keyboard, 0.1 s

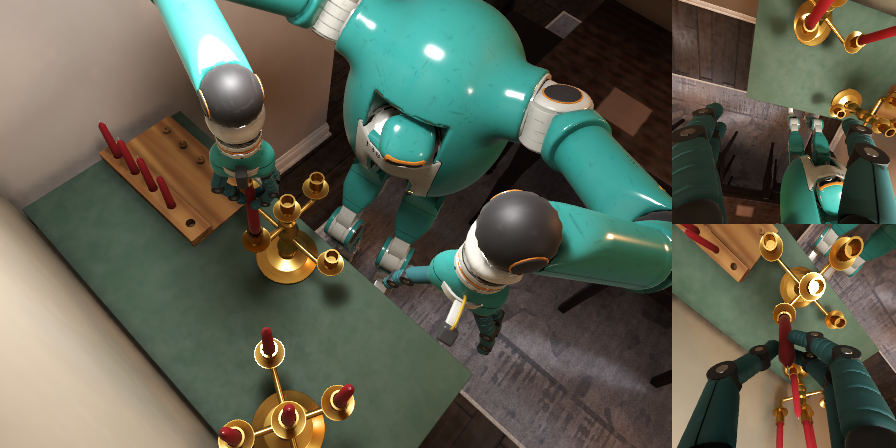R -81 632 381, 1 100 3, 100 -1 9, 6, tips 0 -12 145, 12 13 146, -12 9 146. L 195 572 182, 0 100 0, -85 0 52, 126, tips 0 75 145, 12 -74 147, -12 -74 147. Base. Camera 1014, 9 88 47, 100 -10 0

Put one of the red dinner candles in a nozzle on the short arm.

R> f3 x6
